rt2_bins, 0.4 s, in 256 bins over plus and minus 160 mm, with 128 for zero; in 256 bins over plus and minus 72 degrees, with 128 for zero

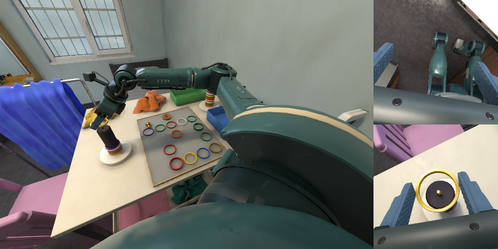R 566 -126 202, 46 54 -71, 77 -64 1, 60. L 351 225 343, 0 0 -100, 0 -100 0, 110. Base. Head -50 41. Camera 84 -64 490, 49 -58 -65, -76 -65 0

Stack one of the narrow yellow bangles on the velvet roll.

0 128 128 110 128 128 128 140 128 128 128 128 128 128 0 128 128 128 128 128
